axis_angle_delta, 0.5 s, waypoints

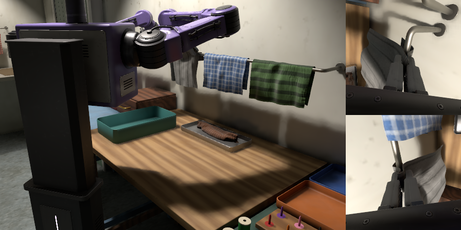R 594 -251 374, 58 -40 -71, -58 41 -71, 11. L 709 -88 375, 58 -41 -71, 58 -41 71, 10. Base. Camera -803 -587 536, 90 29 -32, 30 -95 -1

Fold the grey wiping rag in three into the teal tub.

right position: 0.0 0.0 0.0; gripper: 0.9
left position: 0.0 0.0 0.0; gripper: 0.0
base: 0.0 0.0 0.0
